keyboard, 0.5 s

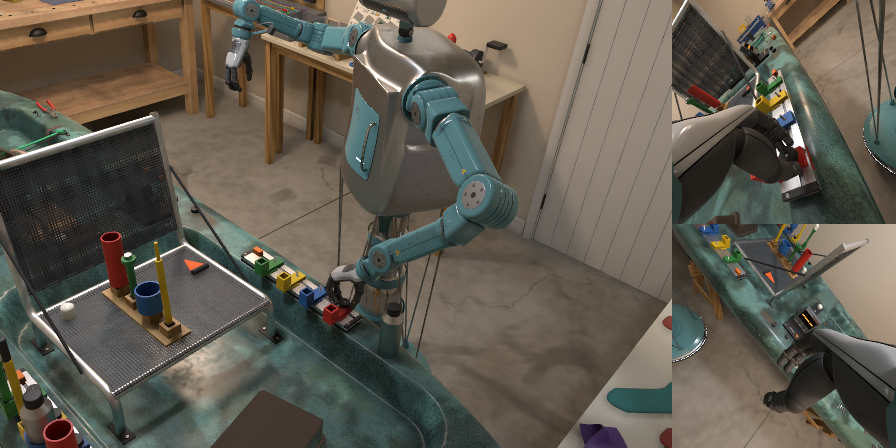R -247 758 1918, 17 95 26, -53 31 -79, 44, tips 15 17 125, 23 76 125, 7 76 126. L 91 1034 1204, 1 100 0, 87 -1 -49, 24, tips 15 -27 125, 24 -66 125, 7 -66 126. Base. Camera 1066, 4 55 83, 100 -6 0

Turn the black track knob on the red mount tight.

R> x1 L> s1 q17 x17 thumb 0 -7 -2 index -1 2 -1 middle -1 3 -1
